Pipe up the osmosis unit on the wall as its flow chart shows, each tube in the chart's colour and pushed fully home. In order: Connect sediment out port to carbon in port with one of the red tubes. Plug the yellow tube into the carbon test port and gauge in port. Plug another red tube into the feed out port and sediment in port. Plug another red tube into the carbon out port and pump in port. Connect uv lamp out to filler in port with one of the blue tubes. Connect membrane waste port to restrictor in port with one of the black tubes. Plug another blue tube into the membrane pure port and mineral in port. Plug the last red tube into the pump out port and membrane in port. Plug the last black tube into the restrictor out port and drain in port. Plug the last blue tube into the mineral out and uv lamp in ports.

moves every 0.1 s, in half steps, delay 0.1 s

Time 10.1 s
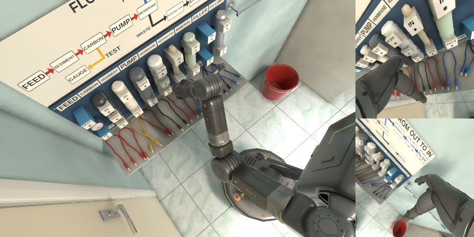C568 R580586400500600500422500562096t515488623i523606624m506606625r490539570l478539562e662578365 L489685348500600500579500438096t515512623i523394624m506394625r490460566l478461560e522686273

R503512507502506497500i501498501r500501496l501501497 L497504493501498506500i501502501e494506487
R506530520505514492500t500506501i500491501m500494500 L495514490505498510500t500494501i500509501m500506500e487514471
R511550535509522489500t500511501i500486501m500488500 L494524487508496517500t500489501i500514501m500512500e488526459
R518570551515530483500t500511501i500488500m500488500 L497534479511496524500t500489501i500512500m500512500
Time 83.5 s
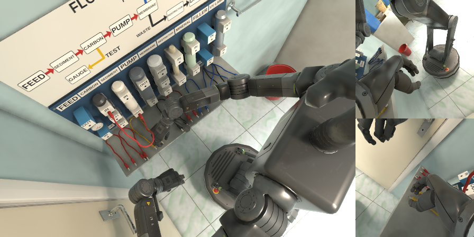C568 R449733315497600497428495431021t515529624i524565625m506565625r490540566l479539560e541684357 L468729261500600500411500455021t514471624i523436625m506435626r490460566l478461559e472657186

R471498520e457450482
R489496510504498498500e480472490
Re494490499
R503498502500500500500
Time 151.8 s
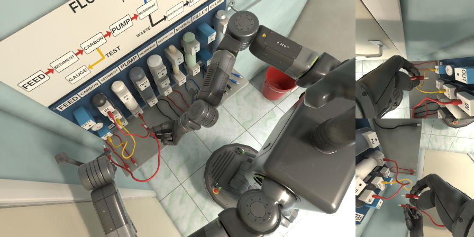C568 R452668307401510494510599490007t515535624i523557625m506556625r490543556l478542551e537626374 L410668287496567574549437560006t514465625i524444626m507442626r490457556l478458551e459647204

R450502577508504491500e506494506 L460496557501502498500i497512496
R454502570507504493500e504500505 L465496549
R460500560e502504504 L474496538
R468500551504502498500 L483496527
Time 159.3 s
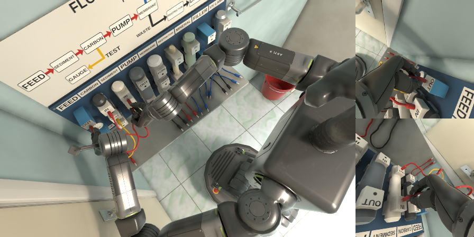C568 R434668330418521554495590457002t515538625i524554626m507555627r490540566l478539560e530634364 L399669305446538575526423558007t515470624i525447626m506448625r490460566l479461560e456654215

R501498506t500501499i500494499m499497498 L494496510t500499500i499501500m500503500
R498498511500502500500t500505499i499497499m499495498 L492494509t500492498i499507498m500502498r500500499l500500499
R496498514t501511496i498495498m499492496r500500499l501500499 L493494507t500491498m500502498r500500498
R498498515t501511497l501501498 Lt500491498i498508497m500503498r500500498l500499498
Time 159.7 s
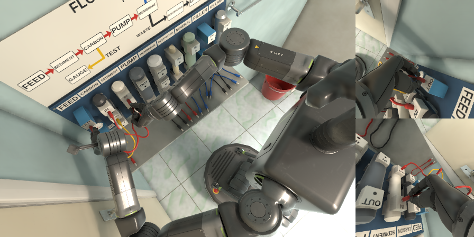C568 R434668330418521554495590457000t515538625i525551626m506554627r490540566l478539560e530634365 L398669305446539575526423558004t515469624i524446626m506451625r490459566l479461560e455654217

R497500517r500500498 L497496508t501491498r500500498
Lt501490497i498509497r500500498l500499498
Rl500500499 Lt501488497m499504498
Lt501487497i497510497m499505498
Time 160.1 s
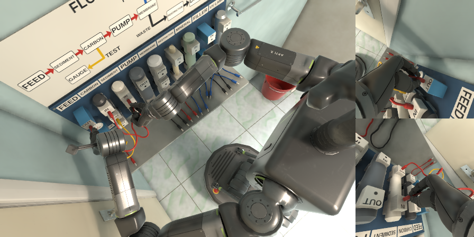C568 R434668331418521554495590457000t514540625i524551626m507553626r490541564l479540558e530634365 L397669305446538575526423558002t515467624i525447626m506452624r490459563l479460557e455654217

Lt501493498i497508498m500503499
hold
hold
hold
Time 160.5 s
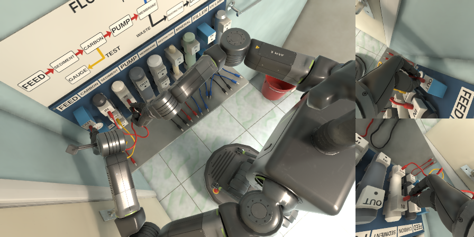C568 R434668331418521554494590457000t514540625i524551626m507553626r490541564l479540558e530634365 L397668305446538575526423558001t515467624i525448626m506453624r490459563l479460556e455654217

L497498508
L500498507t501492498r500500501l500500501
Lt501495499i499503499m500497500
L501498506t501500500i500494500m501489501r500500502l500500502
L503500502t500504500i499489499m501483501r500500502
L506500499i500488499m500484501r500500502
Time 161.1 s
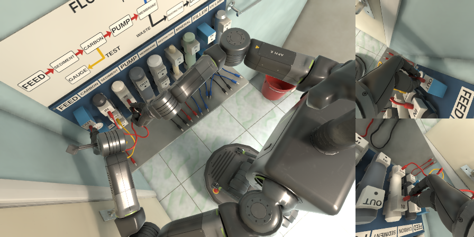C568 R434668331418521554495590457000t514540625i524551626m507553626r490541564l479540558e530634365 L398668305446538575526423558003t515467624i525447627m506450624r490459564l478460557e455654217

L507502497i500485498m499488500r500500502l500501501
L508502495i500494499m499496500l500501502
Li499500500m500500501r499501502
hold
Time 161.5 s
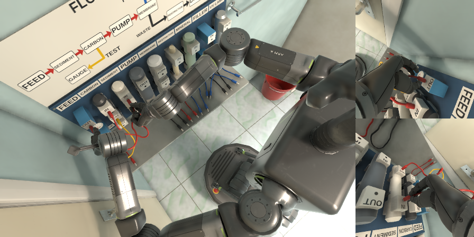C568 R434668331418521554495590457000t514540625i524551626m507553626r490541564l479540558e530634365 L399669304446538575526423558023t515471624i524432625m506434625r490459566l479461560e456654215

Lm500501500r500500499l501500501
Lt500496501i500504500m500505500r500500499l501500500
Li500506500m500506500l500500499
Lt500496500
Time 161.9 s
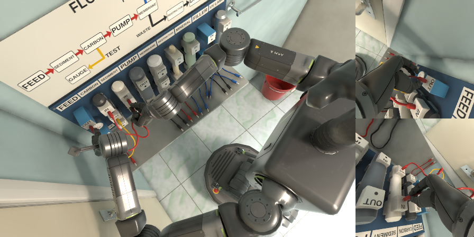C568 R434668331418521554495590457000t514540625i524551626m507553626r490541564l479540558e530634365 L399669304446538575526423558017t515469625i524437626m506437626r490460566l479461560e456654215

Lt500494500i500506500m500506500
Lt500494500i500506500m500506500
Lt500495500i500506500m500506500
Lt500494499i500506499m500506499
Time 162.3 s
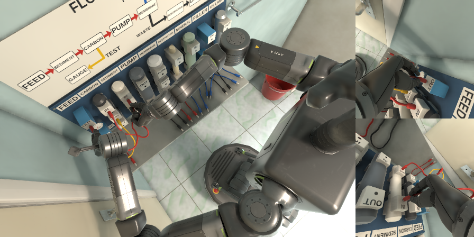C568 R434668331418521554495590457000t514540625i524551626m507553626r490541564l479540558e530634365 L399669304446538575526423558003t515463625i524445626m506445626r490460566l479461559e456654215

Lt500499499i500506499m500507499
Li500506499m500507499
Lm500507499
Lt501490497i499503499m499505497
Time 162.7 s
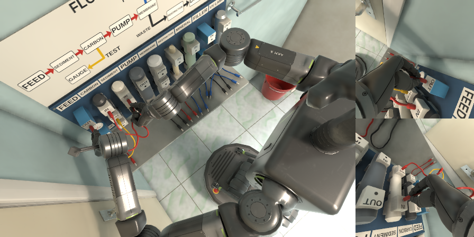C568 R434668331418521554495590457000t514540625i524551626m507553626r490541564l479540558e530634365 L399669304446538575526423558000t515465625i524450625m507449627r490460566l479461559e456654215

Lt501489497m499505497r500499499l500500499
Lr500499498
L501498503l500500498
hold
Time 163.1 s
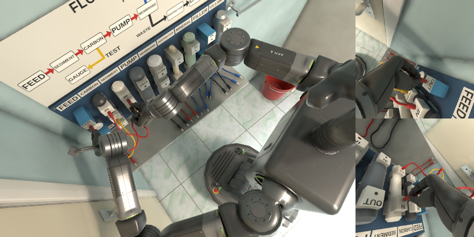C568 R434668331418521554495590457000t514540625i524551626m507553626r490541564l479540558e530634365 L399669304446538575526423558000t515463625i524450625m506449626r490459564l478461557e456654215

Lr500500499
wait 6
L499500506
hold
hold
hold
L499500506
L497500508
L495498511
L492498514
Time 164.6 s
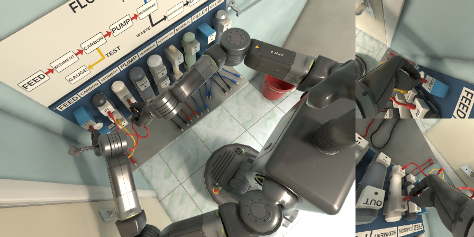C568 R434668331418521554495590457000t514540625i524551626m507553626r490541564l479540558e530634365 L399669304446538575526423558000t515463625i524450625m506449626r490460564l478461557e456654216

L490498515
L489498514
L490498515
hold
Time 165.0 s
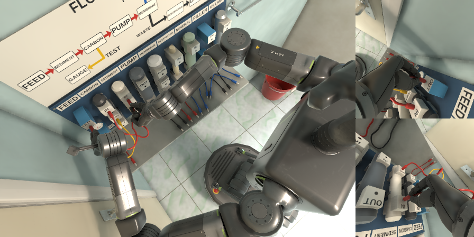C568 R435668331418521554494590457000t514540625i524551626m507553626r490541564l479540558e530634365 L398668304446538575526423558000t514461624i524449626m506449626r490460564l478461557e455654216

hold
R496500514 L492500516
R496500518 L491498518
R494500525 L489496521
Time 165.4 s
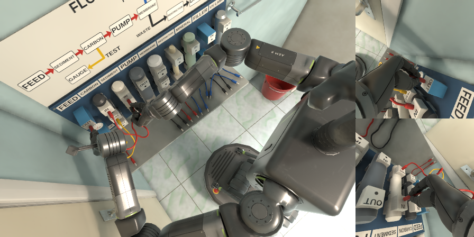C568 R435668331418521554494590457000t514540625i524551626m507553626r490541564l479540558e530634365 L398668304446538575526423558000t514461624i524449626m506449626r490460563l478461557e455654217

R490500531 L486494526
R482500536 L483496532
R477502540 L478498536
R475502541 L477500537
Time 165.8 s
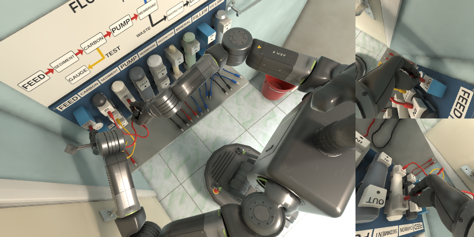C568 R434667332418521553495590456000t514542624i524551626m507553626r490541564l479540558e531635366 L397667305446539574525423559000t514458623i525448626m506447627r490459563l478461557e455654219

R475504543 L475500536
R475504543 L475502536
hold
hold
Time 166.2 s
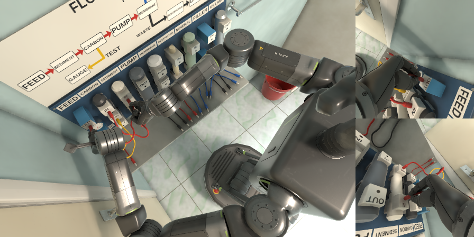C568 R434667332418521553495590456000t514543624i524552626m507553626r490541564l479540558e531635366 L397667305446539574525423559000t513457622i525447626m506446627r490459563l478461557e454654221

hold
R480504539 L481502531
R483504534 L485502528
R487506532 L489502526
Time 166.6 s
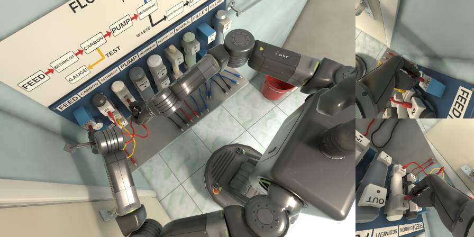C568 R434668332418521553495590456000t514543624i524552626m507553626r490541564l479540558e531635366 L397667305446539574525423559000t513456622i525446626m506446627r490459563l478461557e454654221

R490506531 L491502525
R488506535 L490502527
R483504539 L488502530
R479504546 L484500533
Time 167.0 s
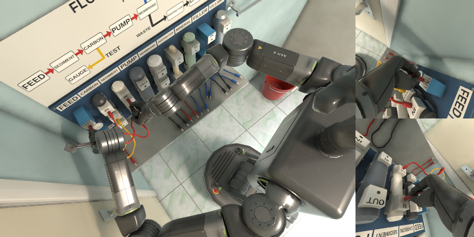C568 R434668332418521553495590456000t514543624i524552626m507553626r490541564l479540558e531635366 L397667306445539574525423559000t513456622i525446626m506446627r490459563l478461557e454654220

R474504552 L482502536
R472504553 L482502536
L480502535
hold
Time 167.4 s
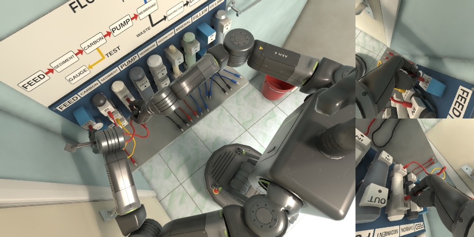C568 R434668333418521552495590456000t514543624i524552626m506554626r490541564l479540558e531636366 L397667306445539574525423559000t513456622i525446626m506446627r490459563l478461557e454654222

R477506545
hold
hold
L487502525
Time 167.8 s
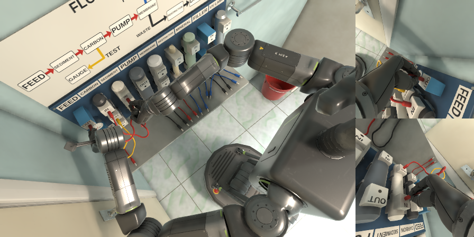C568 R434668333418522552495590456000t514543624i524552626m506554626r490541564l479540558e531636366 L397667307445539574525423559000t513456622i525446626m506446627r490459563l478461557e454654222

L489502521
L491504518
L492504514
L489504517
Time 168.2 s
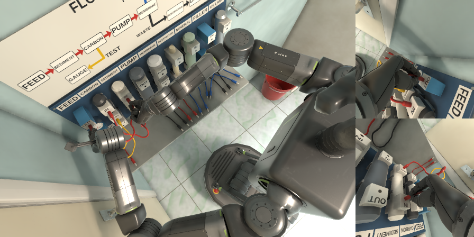C568 R434668333417522552495590456000t513543624i524552626m506554626r490541564l479540558e531635366 L397667307445538574526423559000t513457622i525446626m506446627r490459563l478461557e454654221

L486504522
L483504527
L480504532
L478504531
